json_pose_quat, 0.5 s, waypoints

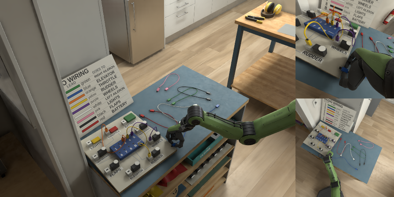R 634 -252 892, 5 33 -94, 61 -75 -24, 8, tips 18 30 107, 18 61 108, 6 44 64, -10 42 57. Base. Camera 764 593 1941, -1 -75 -66, -100 5 -4
{"arm": {"position": [0.634, -0.252, 0.892], "rotation": [0.152, -0.934, -0.315, -0.076], "gripper": 0.008, "thumb": [0.018, 0.030, 0.107], "index": [0.018, 0.061, 0.108], "middle": [0.006, 0.044, 0.064], "ring": [-0.010, 0.042, 0.057]}, "base": [0.000, 0.000, 0.000]}

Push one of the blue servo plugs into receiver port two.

{"arm": {"position": [0.634, -0.252, 0.898], "rotation": [0.152, -0.934, -0.315, -0.075], "gripper": 0.011, "thumb": [0.018, 0.029, 0.106], "index": [0.017, 0.068, 0.108], "middle": [0.006, 0.044, 0.074], "ring": [-0.010, 0.040, 0.065]}, "base": [0.000, 0.000, 0.001]}
